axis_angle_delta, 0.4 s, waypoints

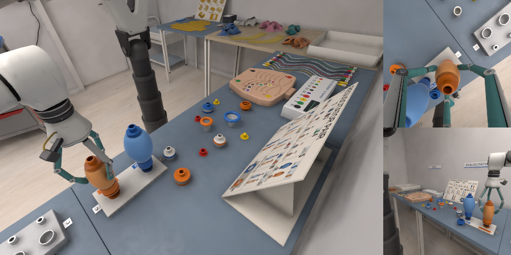R 443 -464 128, 0 1 -100, -94 -33 0, 60, tips 0 -35 199, 32 18 199, -32 18 199. Base. Camera 844 -484 540, -54 52 -67, 73 68 -6

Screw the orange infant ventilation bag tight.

position: -0.2 0.0 -0.1; rotation: 0.00 0.01 -1.00 58.7; gripper: 4.5; thumb: 0.0 1.2 -0.2; index: -1.7 -0.7 -0.3; middle: 1.5 -0.9 -0.3
base: 0.0 0.0 0.0
